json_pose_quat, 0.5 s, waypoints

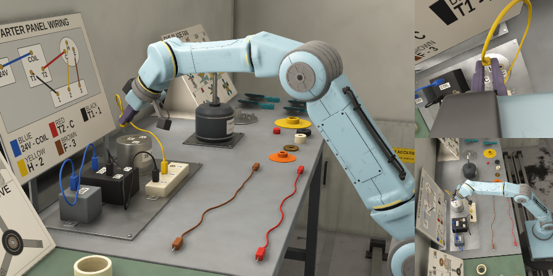R 727 -131 136, 62 -13 -77, -20 -98 0, 12. Base. Camera 160 1040 481, 28 -91 -29, -95 -30 0
{"arm": {"position": [0.727, -0.131, 0.136], "rotation": [0.033, 0.936, -0.095, 0.337], "gripper": 0.012}, "base": [0.000, 0.000, 0.000]}

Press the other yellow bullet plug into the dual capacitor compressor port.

{"arm": {"position": [0.727, -0.130, 0.129], "rotation": [0.033, 0.936, -0.096, 0.338], "gripper": 0.000}}
